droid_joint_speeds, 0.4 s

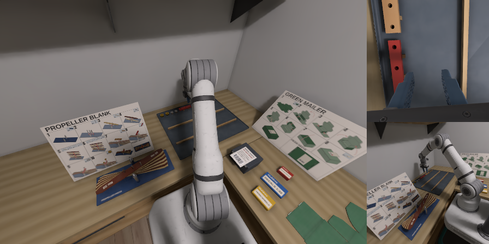R joints 19 40 80 -9 58 70, 656 -229 108, 1 -14 -99, -100 -9 1, 40. Torso joints 427. Base. Camera -2 118 660, 64 -28 -71, -40 -92 0

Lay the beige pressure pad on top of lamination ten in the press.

[0.22, 0.67, -1.17, 0.09, 0.50, -0.25, 0.64, 0.000, 0.000, 0.000, 0.000]
